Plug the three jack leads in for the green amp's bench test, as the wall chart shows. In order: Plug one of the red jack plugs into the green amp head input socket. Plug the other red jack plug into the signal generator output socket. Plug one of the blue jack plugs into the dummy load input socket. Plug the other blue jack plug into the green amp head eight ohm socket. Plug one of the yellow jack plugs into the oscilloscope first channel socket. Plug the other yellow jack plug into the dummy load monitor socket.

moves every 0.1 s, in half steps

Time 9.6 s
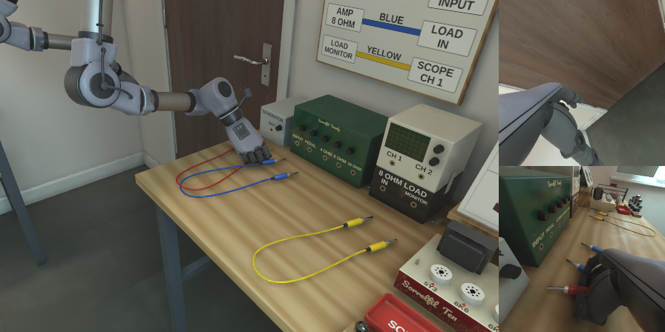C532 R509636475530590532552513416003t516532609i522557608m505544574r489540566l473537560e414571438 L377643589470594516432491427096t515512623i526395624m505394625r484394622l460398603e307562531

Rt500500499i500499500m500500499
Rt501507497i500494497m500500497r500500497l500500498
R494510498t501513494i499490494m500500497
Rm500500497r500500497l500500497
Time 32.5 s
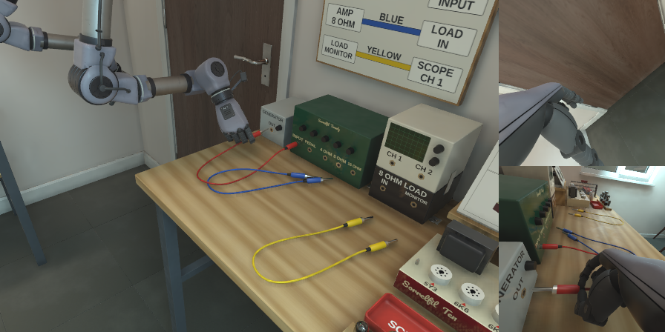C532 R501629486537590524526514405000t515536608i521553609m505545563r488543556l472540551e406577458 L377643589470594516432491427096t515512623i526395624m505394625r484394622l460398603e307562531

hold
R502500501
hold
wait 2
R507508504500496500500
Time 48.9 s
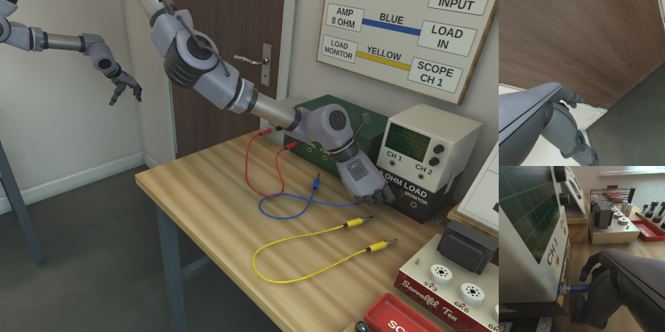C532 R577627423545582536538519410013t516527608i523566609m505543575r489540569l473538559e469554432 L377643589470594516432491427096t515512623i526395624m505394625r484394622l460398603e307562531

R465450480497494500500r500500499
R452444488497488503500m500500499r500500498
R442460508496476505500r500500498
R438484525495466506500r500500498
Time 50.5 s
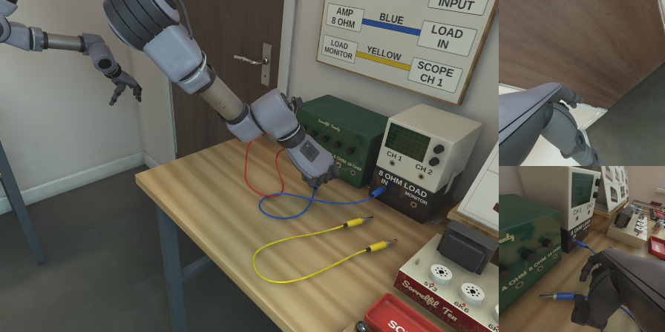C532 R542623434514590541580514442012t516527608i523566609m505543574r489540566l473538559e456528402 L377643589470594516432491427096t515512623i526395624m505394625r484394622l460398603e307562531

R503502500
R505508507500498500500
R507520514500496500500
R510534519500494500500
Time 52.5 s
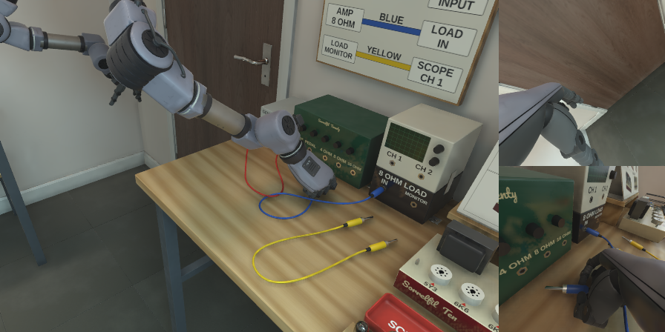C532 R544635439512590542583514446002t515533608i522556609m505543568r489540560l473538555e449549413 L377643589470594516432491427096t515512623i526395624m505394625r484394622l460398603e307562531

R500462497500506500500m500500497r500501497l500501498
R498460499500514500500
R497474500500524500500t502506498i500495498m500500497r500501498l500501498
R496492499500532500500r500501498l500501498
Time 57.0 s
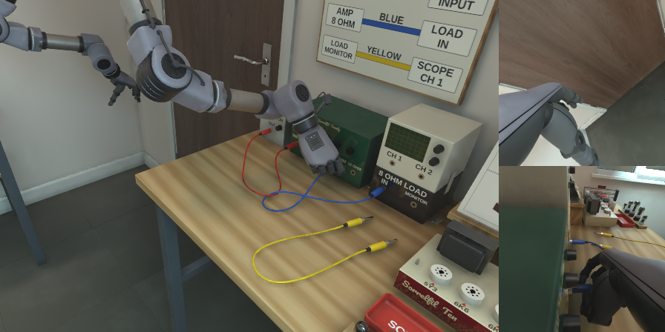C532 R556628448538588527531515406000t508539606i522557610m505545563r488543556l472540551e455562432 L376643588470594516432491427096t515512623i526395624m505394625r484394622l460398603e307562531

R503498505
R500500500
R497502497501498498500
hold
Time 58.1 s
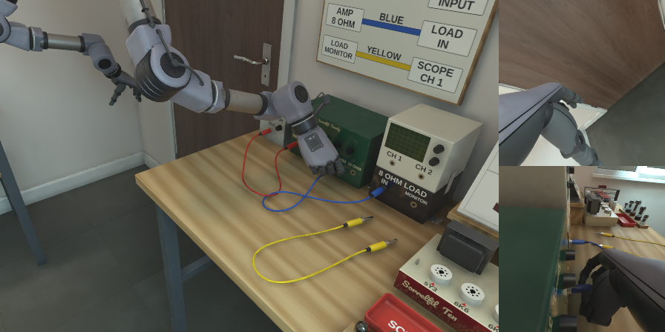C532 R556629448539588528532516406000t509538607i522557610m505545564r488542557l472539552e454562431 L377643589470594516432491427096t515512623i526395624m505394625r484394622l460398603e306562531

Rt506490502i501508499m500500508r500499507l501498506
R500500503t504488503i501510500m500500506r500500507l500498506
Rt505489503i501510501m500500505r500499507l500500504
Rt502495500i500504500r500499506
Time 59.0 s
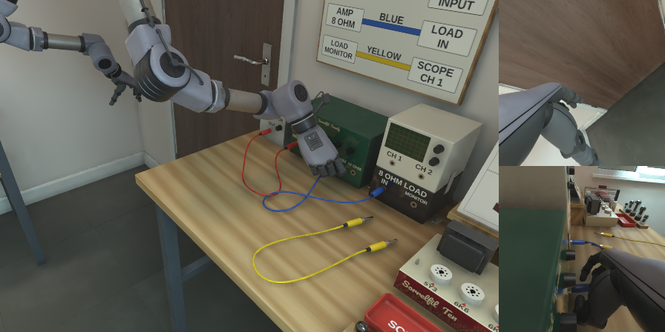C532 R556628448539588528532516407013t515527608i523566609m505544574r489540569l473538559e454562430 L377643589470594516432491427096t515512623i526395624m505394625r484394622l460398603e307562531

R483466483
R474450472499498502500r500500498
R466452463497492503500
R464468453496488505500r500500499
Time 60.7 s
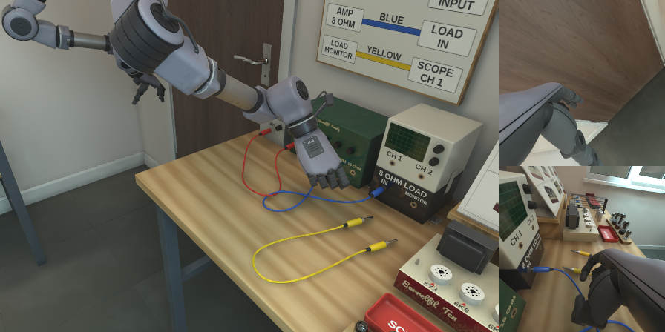C532 R550618418537590524527514405013t515527608i523566609m505544574r489540566l473538559e457536401 L404643592473594520422491437096t515512623i526395624m505394625r484394622l460398603e326562544

B542477445
B532483458
B518490475
hold
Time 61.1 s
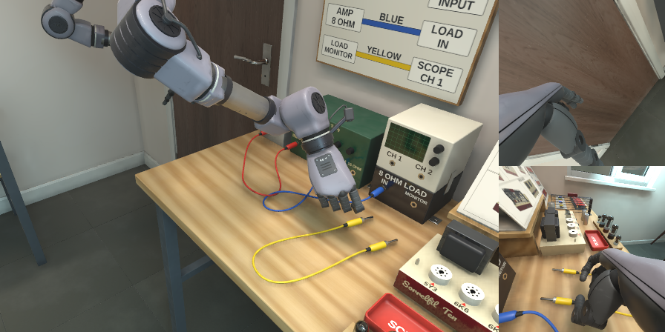C532 R554618400539590519515514402013t515527608i523566609m505544574r489540566l473538559e458536395 L431643591475594524415491448096t515512623i526395624m505394625r484394622l460398603e347562553

hold
hold
hold
hold
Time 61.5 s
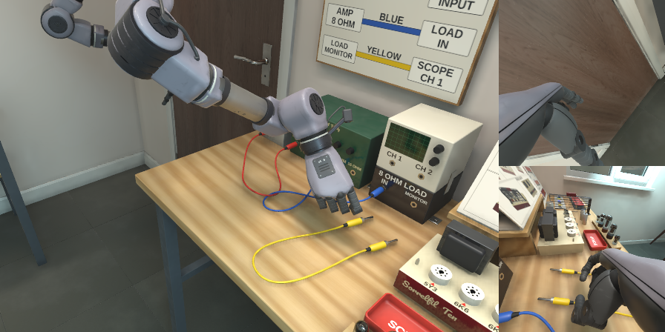C532 R552618400539590519515514402013t515527608i523566609m505544574r489540566l473538559e458537395 L430643591475594524415491448096t515512623i526395624m505394625r484394622l460398603e346562553

hold
hold
hold
R506512502500502500500
R513526506500504500500
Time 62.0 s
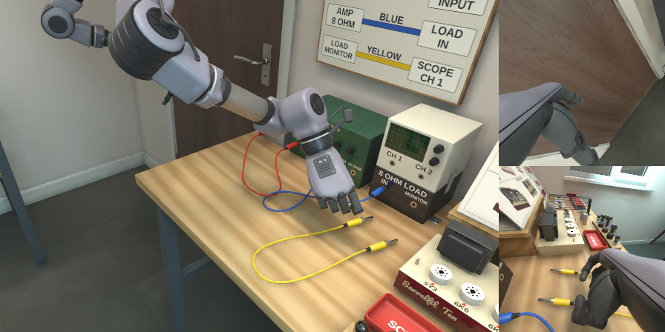C532 R553619399539590519515514402013t515527608i523566609m505544574r489540566l473538559e458539396 L430643591475594524415491448096t515512623i526395624m505394625r484394622l460398603e347562553

R522544514500506500500
R527556518500506500500
R522566517500506500500
R515564510t500501500i500498500
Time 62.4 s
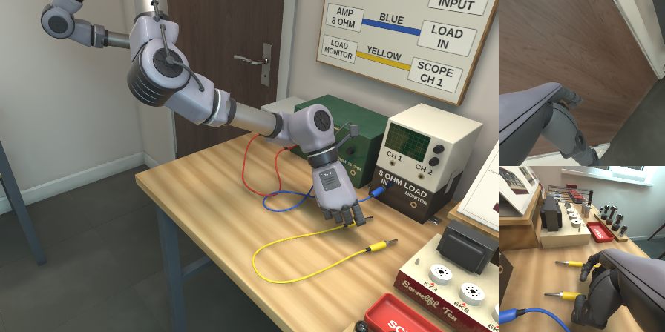C532 R558630403540590518511515402013t515527608i523566609m505544574r489540566l473538559e458556410 L430643591475594524415491448096t515512623i526395624m505394625r484394622l460398603e347562553

R506550505t500504500i500495500
R502532501
R500514500t500504500i500495500
Ri500495500
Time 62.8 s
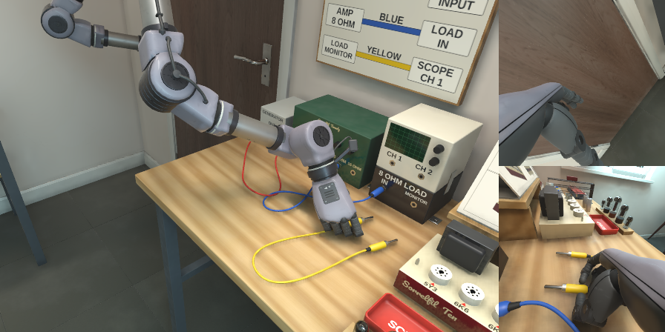C532 R559637403540590517510514402007t515531609i522561609m505544574r489540566l473538559e460562417 L430643591475594524415491448096t515512623i526395624m505394625r484394622l460398603e347562553

Rt500502500i500496501
Rt500502500i500495500
Rt500500499i500499499
Rt501505497i500495497m500500498r500500498l500500498
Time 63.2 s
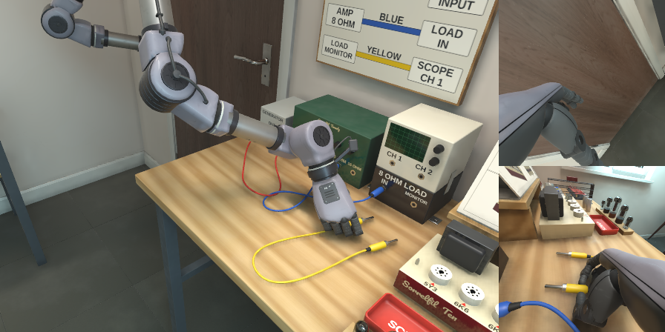C532 R559637403540590517510514402004t515532609i522557610m505544574r489540566l473538559e460562417 L430643591475594524415491448096t515512623i526395624m505394625r484394622l460398603e347562553

Rt501510495i499492494m500500497r500500497
Rt501508497i499492497m500500497r500500497l500500497
R500498500t501505499i500496499m500500497r500500497
R501490496m500500497r500500497l500500498
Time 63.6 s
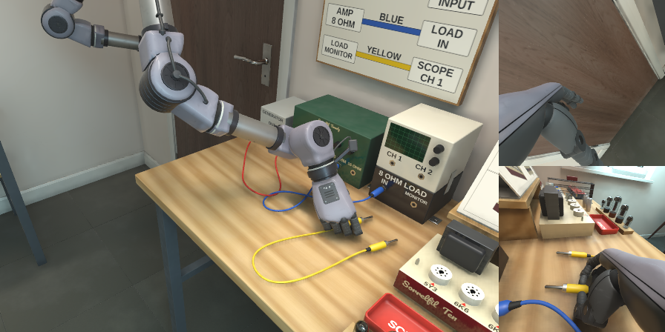C532 R559637403540590517510514402002t515533608i522556609m505544570r489540563l473538556e460562417 L430643591475594524415491448096t515512623i526395624m505394625r484394622l460398603e347562553

R505478494m500500497r500500497l500500498
R508458491t501505498m500500497r500500497l500500498
R511438491500498500500
R510426498500490500500m500500497r500501497l500501498
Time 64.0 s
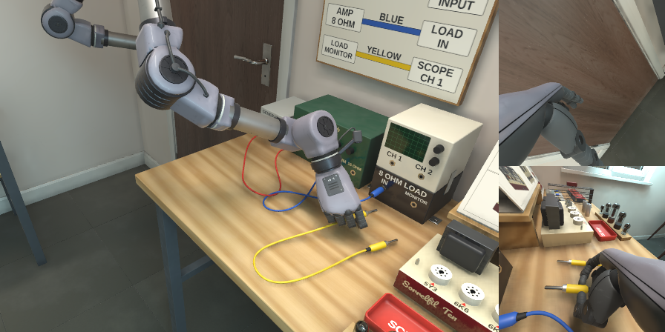C532 R560629402540590517511514402002t515533608i522556609m505544567r489540559l473538554e460557411 L430643591475594524415491448096t515512623i526395624m505394625r484394622l460398603e347562553

R511420512500480500500
R510432522500470500500t502506497i500494497m500500497l500501498
R513444527500464500500t502505498i500495498m500501498r500501499l500501498
R524458537502466501500t502506498i500494497
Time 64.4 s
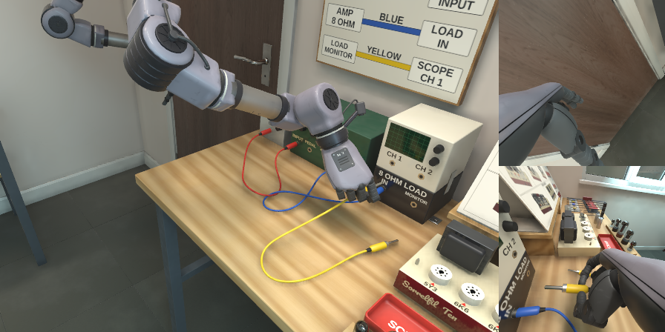C532 R562615406536590524529514405002t515533608i522556609m505544563r488541557l472539552e461542398 L430643591475594524415491448096t515512623i526395624m505394625r484394622l460398603e347562553

R534466540502474501500t501505498i500495497r500502499l500501499
R533480535501484498500
R523492523
R509500511
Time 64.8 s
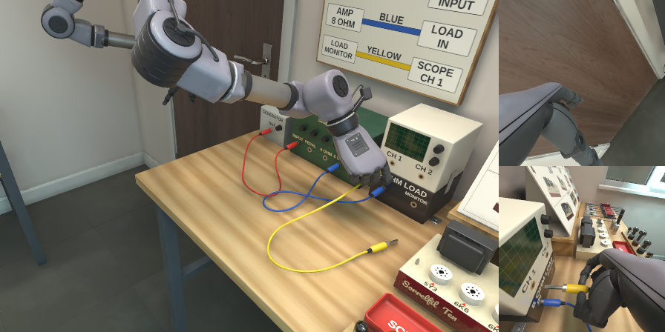C532 R568610413533590529541514410003t515533608i522556609m505545563r488543556l472540551e465542399 L430643591475594524415491448096t515512623i526395624m505394625r484394622l460398603e347562553

hold
hold
R501500498
hold
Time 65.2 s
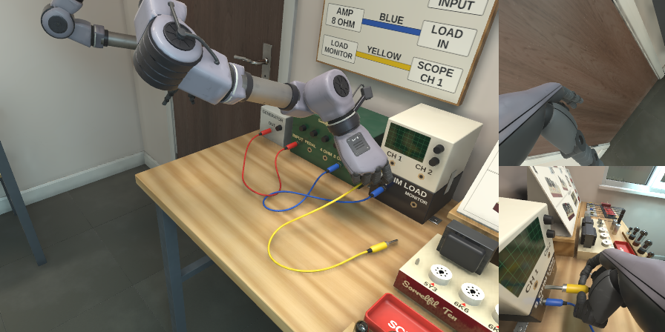C532 R568610413533590529541514410003t515533608i522556609m505545563r488543556l472540551e465543400 L430643591475594524415491448096t515512623i526395624m505394625r484394622l460398603e347562553

R502500501
R507500504499504502500
R513502509499506502500
R515502513
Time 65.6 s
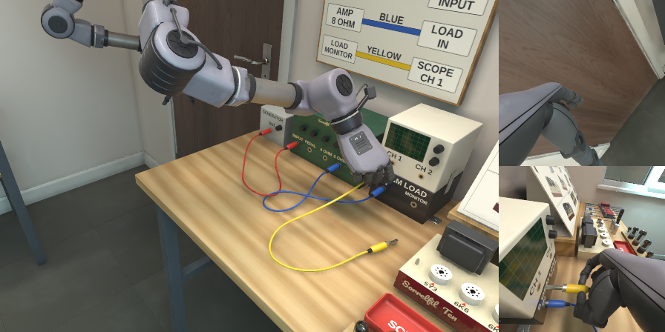C532 R570611414533590528539514409003t515533608i522556609m505545563r488543556l472540551e466546403 L430643591475594524415491448096t515512623i526395624m505394625r484394622l460398603e347562553

R512500513
R512498511
R512498511
R512498511
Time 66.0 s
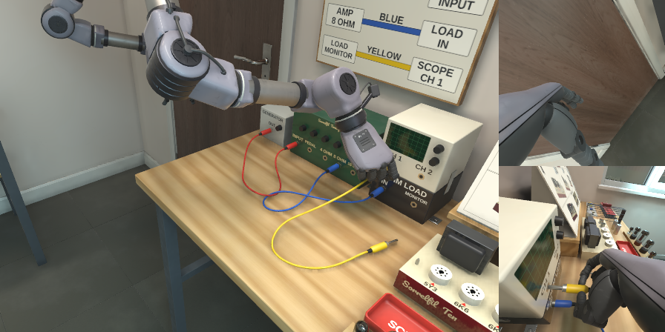C532 R573610417533590528538514409003t515533608i522556609m505545563r488543556l472540551e467550407 L430643591475594524415491448096t515512623i526395624m505394625r484394622l460398603e347562553

R509498508
R505498504
R503498503501500498500
Rt502507497i500494497
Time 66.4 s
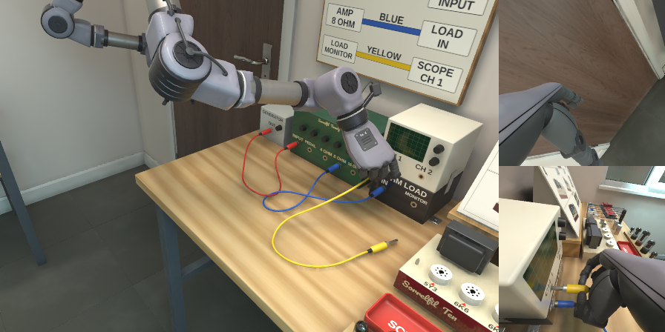C532 R574610417534590528538514409002t514533608i522556609m505545563r488543556l472540551e468552408 L430643591475594524415491448096t515512623i526395624m505394625r484394622l460398603e347562553

Rt502508497i499493497
R503500503t502511495i499490494
R508500507t504519490i499483488m500500501r500499501l500500501
R511498512501502498500t506527483i498476480
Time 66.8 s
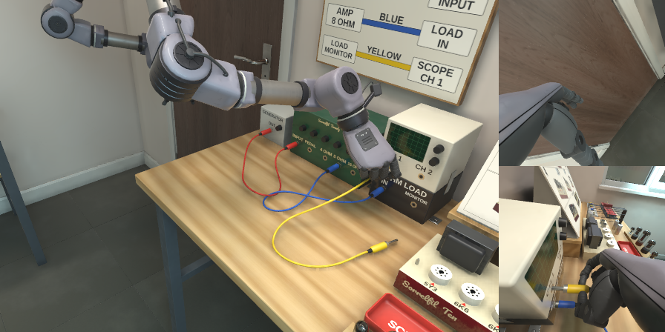C532 R574610418534590528538514409001t513535608i522556609m505545563r488542556l472540551e468552409 L430643591475594524415491448096t515512623i526395624m505394625r484394622l460398603e347562553

R515496516
R518496519503502497500t508527483i498475480m500500499r500501500
R517496520r500501499l500500499
R518494521504500495500i498474480
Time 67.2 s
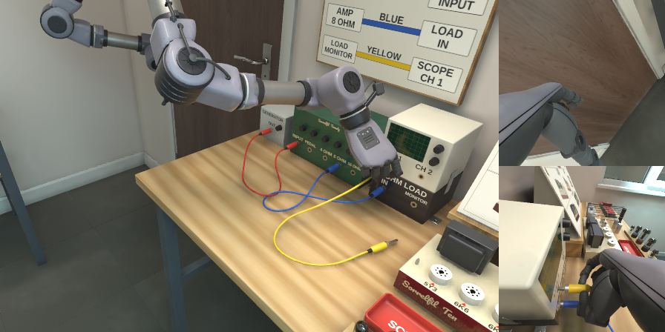C532 R576610419535589528536515408000t512537607i522556609m505545563r488543556l472540551e469555412 L430643590475594524415491448096t515512623i526395624m505394625r484394622l460398603e347562553

R523492525505500494500
R524490527504502493500
R527490529504500493500
R527490529505500494500t510526483i498473478
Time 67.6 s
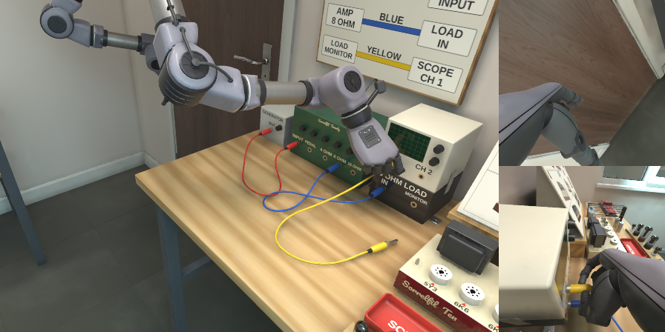C532 R578610422538588529535516408000t509538607i522557610m505545563r488543556l472540551e470557415 L430643591475594524415491448096t515512623i526395624m505394625r484394622l460398603e347562553

R523492523503498497500
R521492518500496500500
hold
hold
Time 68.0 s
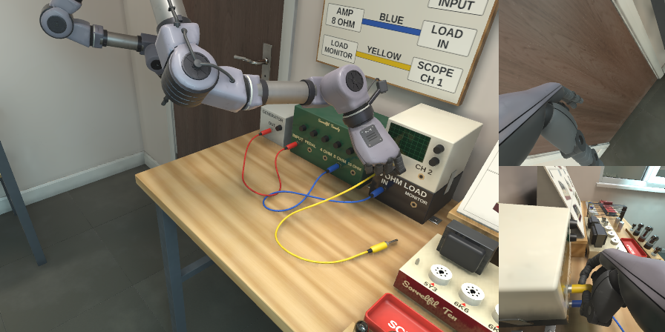C532 R579610422537588529534516408000t508539606i522557610m505545563r488543556l472540551e471558416 L429643590475594524415491448096t515512623i526395624m505394625r484394622l460398603e347562553

R518494519500496497500
hold
hold
R512496511
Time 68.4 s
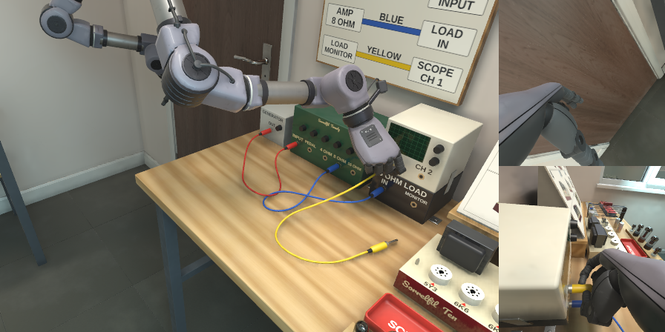C532 R579610422537588529535515407000t508539606i522557610m505545563r488543556l472540551e471558417 L429643590475594523415491448096t515512623i526395624m505394625r484394622l460398603e347562553

R505498504
R500498500
R497500497
hold
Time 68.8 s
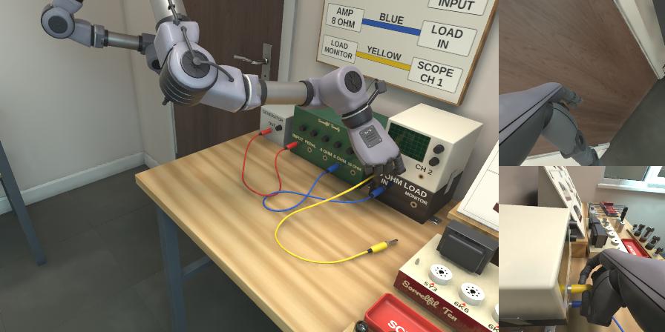C532 R578610422538588530536516408000t508539606i522557610m505545563r488543556l472540551e470557414 L430643591475594524415491448096t515512623i526395624m505394625r484394622l460398603e347562553

R498500499
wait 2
R500500500t511522486i498474480m500500501r500500501l500500501
R502500501t508510494i499487490m500499505r500498504l500499504
Rt505495502i501503498m500498508r500500506l501498507
Rt504490502i501509500m500500506r500498508l500499506
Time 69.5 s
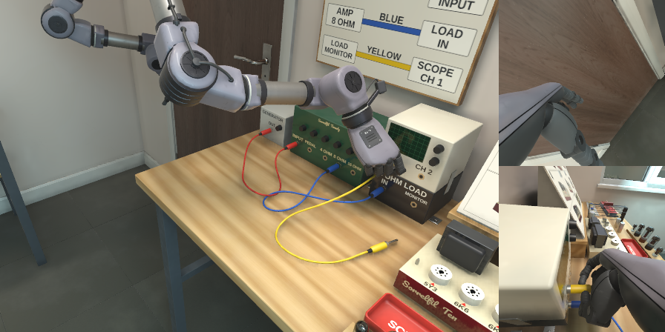C532 R578610422538588530536516408000t510536607i522557609m505544568r488542559l473539555e470557414 L430643591475594524415491448096t515512623i526395624m505394625r484394622l460398603e347562553

R502500501t505489501i501510500m500500506r500498508l500499504
Rt505491501i501508501m500500504r500498504l500499502
Rt502497500i500502500r500500502
R498498499r500500501l500500501
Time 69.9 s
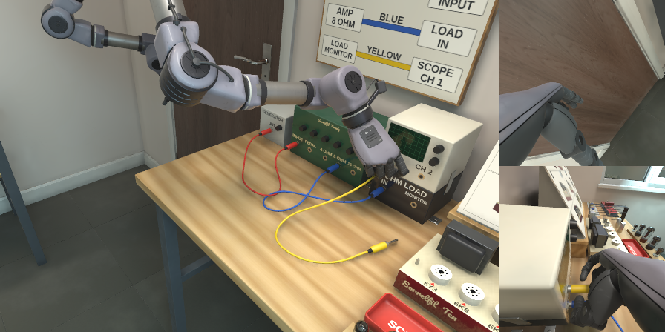C532 R579610422538588530536516408015t516525609i523567609m505543574r489540566l473537559e470557414 L430643591475594524415491448096t515512623i526395624m505394625r484394622l460398603e347562553

R494486495t499502500
R486470485t500501500
R475454470500502500500
R467450455499506502500r500500499
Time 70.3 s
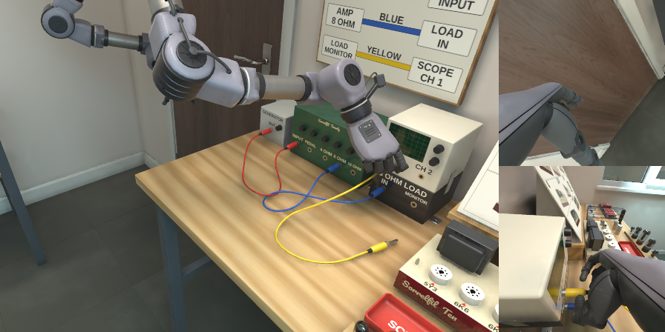C532 R576604419538588529536515408013t516527609i523566609m505543574r489540567l473538560e469549406 L430643591475594524415491448096t515512623i526395624m505394625r484394622l460398603e347562553

R464476434500512503500
R466512420500516503500
R466538414499518504500
R469550420499518504500
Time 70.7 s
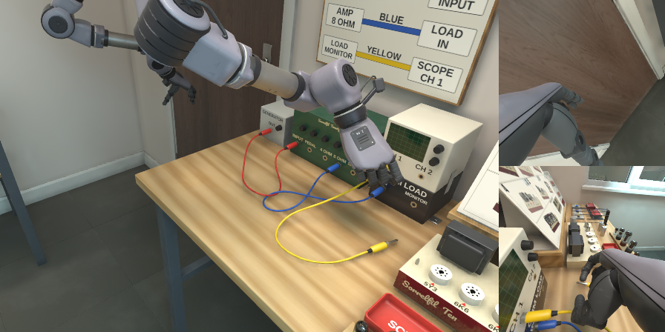C532 R569605403539589525525515405013t516527609i523566609m505543574r489540566l473538560e468531394 L430643591475594523415491448096t515512623i526395624m505394625r484394622l460398603e347562553

R474560424497518503500
R474566427497516503500
R476564436499514502500
R480556447499512502500
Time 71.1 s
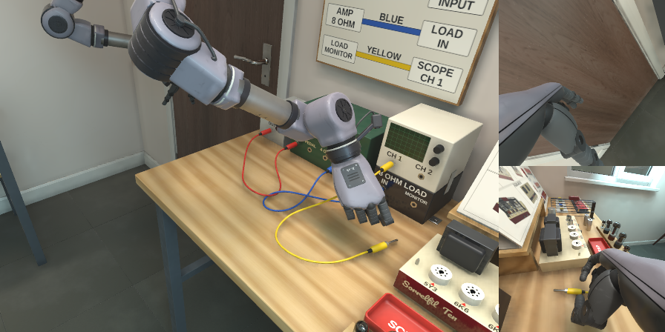C532 R563617388540590520514515402013t516527609i523566609m505543574r489540566l473538560e464539397 L430643591475594524415491448096t515512623i526395624m505394625r484394622l460398603e347562553

R486540464499510502500
R493522481
R498510490
hold
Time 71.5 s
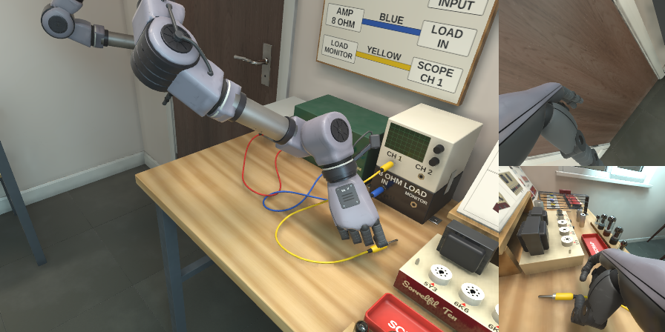C532 R561623383540590518510515402013t516527609i523566609m505543574r489540566l473538560e463544401 L430643591475594524415491448096t515512623i526395624m505394625r484394622l460398603e347562553

hold
hold
R507506501
R516516503500496500500
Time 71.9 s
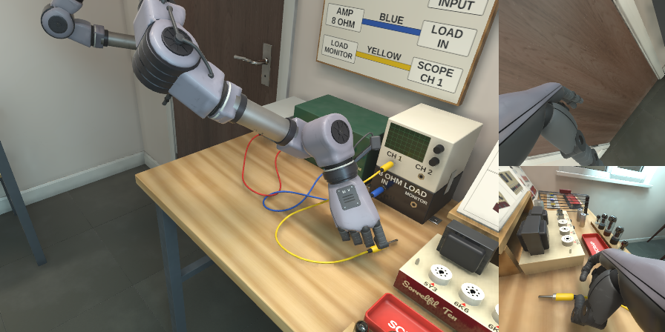C532 R562624383540590517510515402013t516527609i523566609m505543574r489540566l473538560e464545401 L430643591475594524415491448096t515512623i526395624m505394625r484394622l460398603e347562553

R522530506498494499500
R524542505498492499500
R519548506
R512546505500498500500t500501500i500499500
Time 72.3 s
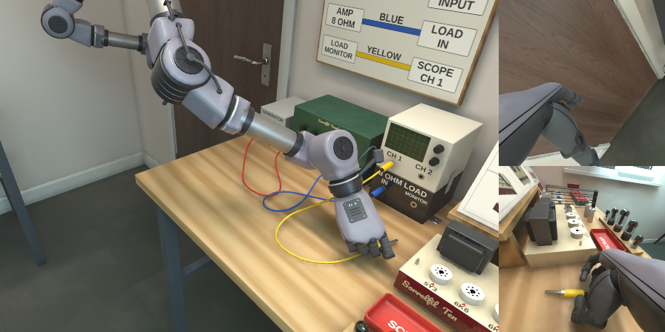C532 R566633384540590519515514402013t516527609i523566609m505543574r489540566l473538560e468554411 L430643591475594524415491448096t515512623i526395624m505394625r484394622l460398603e347562553

R504536501t500504500i500495500
R502522501
R500510500t500504500i500495500
Ri500495500
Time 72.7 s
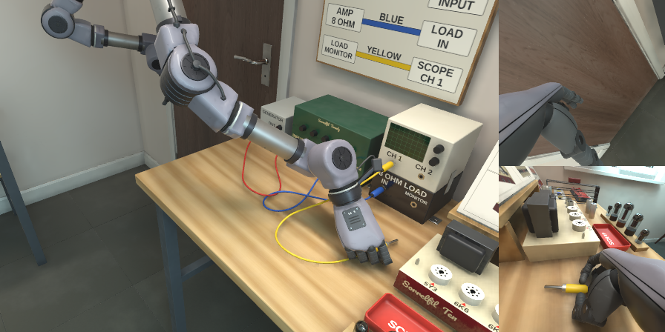C532 R567637384540590519515514402006t516531609i522560609m505543574r489540566l473538560e470558416 L430643591475594524415491448096t515512623i526395624m505394625r484394622l460398603e347562553

Rt500502500
Rt500502500i500495500
Rt500500499i500499499
Rt501505497i500495497m500500498r500501498l500500498
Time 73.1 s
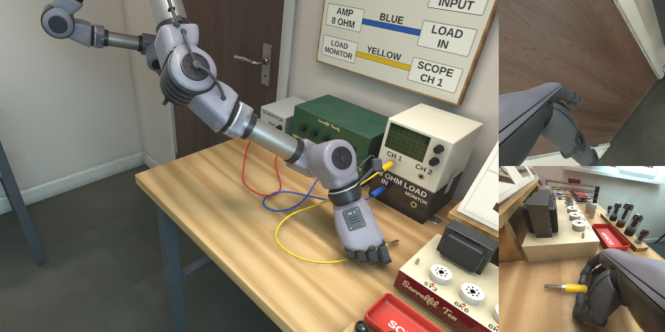C532 R567637384540590519515514402004t516532609i522557609m505543574r489540566l473538560e470558416 L430643591475594524415491448096t515512623i526395624m505394625r484394622l460398603e347562553

Rt501510495i499492495m500500497r500500497
Rt501507497i500494497m500500497r500500497l500500497
R501498498t501504499i500495499m500500497r500500497
R501488498t501504499m500500497r500500497l500500498
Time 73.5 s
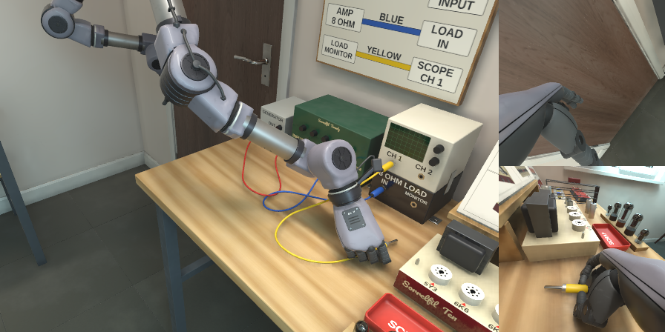C532 R567637384540590519514514402002t515533608i522557609m505544570r489540562l473538556e470558416 L430643591475594524415491448096t515512623i526395624m505394625r484394622l460398603e347562553

R502474501500498500500m500500497r500500497l500500498
R506462508500492500500m500500497r500500497l500500498
R514460518500484500500
R526472531500476500500m500500497r500501497l500501498
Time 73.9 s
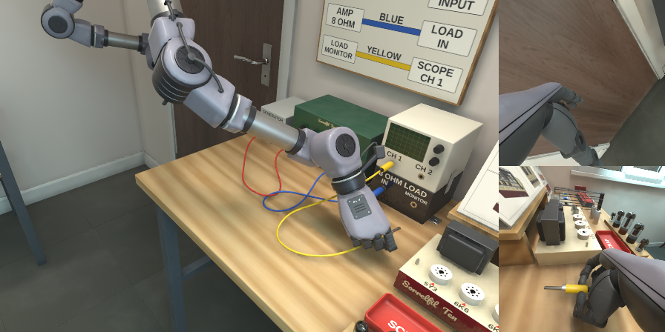C532 R569630387538590522522514403002t515533608i522556610m505544566r489540558l473538554e468554411 L430643591475594524415491448096t515512623i526395624m505394625r484394622l460398603e347562553

R537488540500468500500
R546498551500470500500
R550500552500478500500m500501498r500502499l500501498
R541500538500488500500
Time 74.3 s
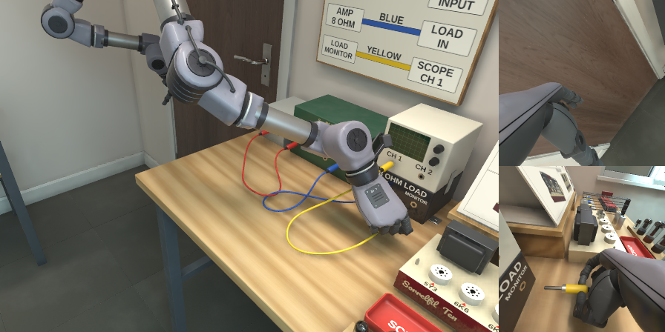C532 R578629397533590529540514409002t515533608i522556610m505544563r488542556l472539552e473556415 L430643591475594524415491448096t515512623i526395624m505394625r484394622l460398603e347562553

R526500525
R511500509
R503500503
hold
hold
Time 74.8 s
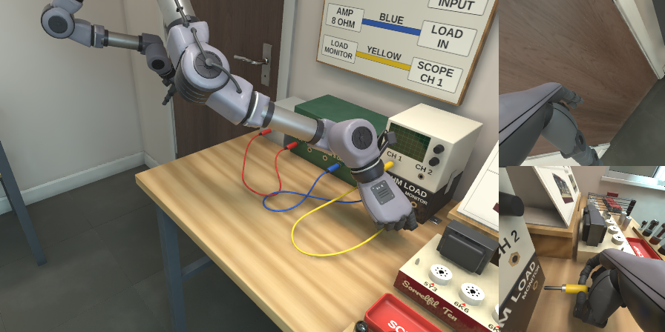C532 R580629399533590529541514410003t515533608i522556610m505545563r488543556l472540551e476558419 L430643591475594524415491448096t515512623i526395624m505394625r484394622l460398603e347562553

R506500505500504500500
R514498512500506500500
R517498514
R516500512500502500500
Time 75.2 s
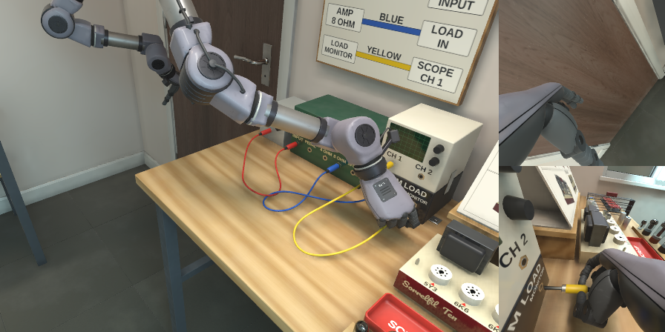C532 R583629401534590528538514409003t515533608i522556610m505545563r488543556l472540551e478559421 L430643591475594524415491448096t515512623i526395624m505394625r484394622l460398603e347562553

R512502511501502498500
R512500511504502495500
R511498509504500495500
R508500507504500495500
